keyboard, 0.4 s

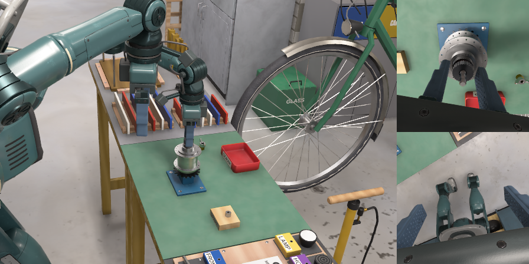R -77 488 859, 0 100 0, 5 0 -100, 110. L 22 747 1192, 1 100 -1, -8 1 100, 37. Base. Camera 904, 3 52 85, 100 -7 0

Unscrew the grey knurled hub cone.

L> x20
